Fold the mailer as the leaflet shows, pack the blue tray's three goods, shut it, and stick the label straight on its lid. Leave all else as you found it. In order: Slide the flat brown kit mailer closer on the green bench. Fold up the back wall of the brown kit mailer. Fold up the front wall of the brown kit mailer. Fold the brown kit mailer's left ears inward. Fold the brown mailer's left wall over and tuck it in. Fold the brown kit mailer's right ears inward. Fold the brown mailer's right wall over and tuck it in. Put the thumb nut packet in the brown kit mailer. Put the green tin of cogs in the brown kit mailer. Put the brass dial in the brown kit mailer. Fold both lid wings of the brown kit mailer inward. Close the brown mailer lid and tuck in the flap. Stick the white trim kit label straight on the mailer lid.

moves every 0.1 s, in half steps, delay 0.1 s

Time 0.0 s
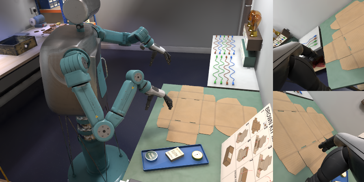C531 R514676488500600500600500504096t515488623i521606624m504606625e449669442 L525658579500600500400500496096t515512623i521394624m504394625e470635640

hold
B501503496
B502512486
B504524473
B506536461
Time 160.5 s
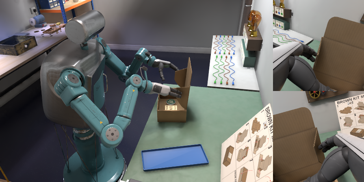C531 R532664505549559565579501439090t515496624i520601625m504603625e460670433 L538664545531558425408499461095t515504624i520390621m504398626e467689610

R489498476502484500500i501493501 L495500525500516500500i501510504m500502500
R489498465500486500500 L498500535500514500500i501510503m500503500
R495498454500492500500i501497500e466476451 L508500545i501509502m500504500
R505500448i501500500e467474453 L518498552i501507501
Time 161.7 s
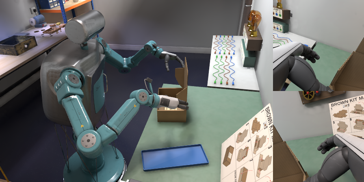C531 R537664477542558570585502448086t515496624i521597625m504597625e443659411 L550664571522558422404498472086t515504624i521403625m504402626e464681630

R524500477 L530500517500500500500
R509500492
L500500500
hold
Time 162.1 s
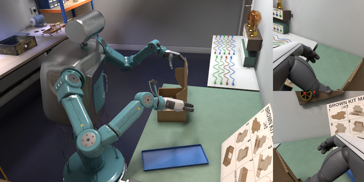C531 R541664473542558570585502448086t515496624i521597625m504597625e444658411 L555663574522558422404498472086t515504624i521403625m504402626e466679630

R500500500
R516502501500498498500t500505500i500495500m500495500 L515504495t500494500i500506500m500505500
R547508501499496496500 L544508486500498498500
R557510514t500504500i500495500m500495500 L552508472499496496500t500494500i500505500m500505500
R541504533t500504500i500495500m500495500e542506529 L529504458t500494500i500506500m500505500
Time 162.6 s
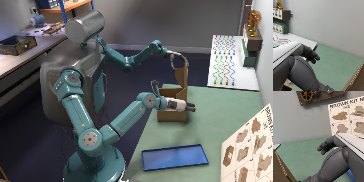C531 R546664473542558570586501449078t515500625i521593625m504594625e446659413 L559664573523558422404499471077t515499624i521408625m504406626e469679628

R514500544500498500500t500504500i500495500m500495500 L499500453500502500500t500494500i500506500m500505500
R496498542500494500500t500504500i500495500m500495500 L480498457500506500500t500495500i500506500m500505500
R489500537500490500500t500504500i500495500m500495500 L475500462500510500500t500495500i500506500m500505500
R488500535500488498500t500504500i500495500m500495500 L478500468500512500500t500495500i500505500m500505500
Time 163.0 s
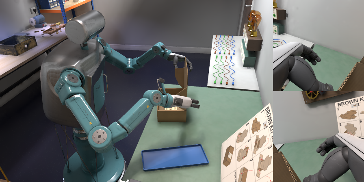C531 R550665481539558572588501452066t515505625i521587625m505587625e453660418 L560665563522557421404499473063t515492624i521415625m504413626e472680622

R490500534500486500500t500504500i500495500m500495500 L482500471500514500500t500495500i500505500m500505500
R494500532500486500500t500504500i500495500m500495500 L486500468500514500500t500496500i500505500m500505500
R496500531500490500500t500504500i500495500m500495500 L488500468500510500500t500496500i500505500m500505500
R497500529t500504500i500495500m500495500 L490500469t500496500i500505500m500505500
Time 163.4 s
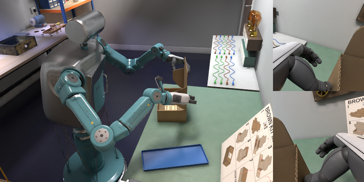C531 R548665488533558575591500460056t515510624i521581625m505581625e455660419 L556665557515558420402500482052t515486624i521421625m504418626e473680621

R499500529t500504500i500495500m500495500 L493500473t501497500i500505500m500506500
R501500526t500504500i500495500m500495500 L495500474t501497500i500505500m500506499
R502500522t501504500i500495500m499495500 L498500478t501497500i500505500m500506499
R504500522t501504500i500495500m499495500 L498500478t501497500i500505500m500505500
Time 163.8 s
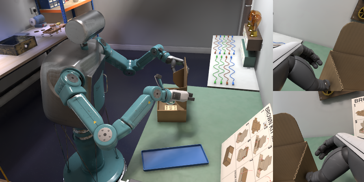C531 R548665494531558575592500461044t514516624i521575625m505575625e457662422 L555665552513558419401499483040t514481624i521427625m504425625e474681618

R506502519t501504500i500495500m500495500 L500500478t501497500i500505500m500504500
R508502519t501504500i500495500m500495500 L504500479t501497500i501500500m500504500
R508500519t501504500i501495500m500498500 L505502481t501497501i500499500m500500501
R509500517t501505500i501495500m500501500 L505502483t501497501m500499500
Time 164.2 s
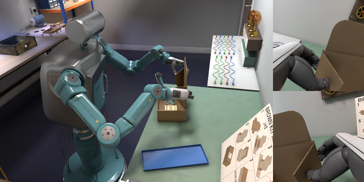C531 R549665498531558575592500461034t514520624i521569625m504570626e460663425 L555665547513558419401499484031t514477624i521432625m504430625e475681615

R509500515t501504500i500495500m500501500 L505500485t501497501
R508502511t501499500i500499500m500499500 L508500486t501494499i500505499m500504499
R508502509t502513497i499491497m500494498 L506500489
R506500509t503528490i499481492m501489496 L505500493t502495498i500505499m500505499
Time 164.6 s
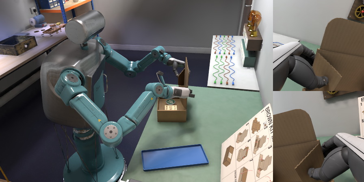C531 R551665500532558575592500461027t515525624i521565626m504570626e462663427 L556665544513557419401499484027t514473624i521432625m504430625e476681613

R505500507t505538484i499474489m501486495 L505500495t502497499i500503500
R503498506t504528487m500490496 L503500493m500502500
R503498504t503520491i500480491m500493498 L501500494t501497500i500502500m500502500
R503498504t503521491i501479491m500492498 L501500496t501496499i500503499m500503499
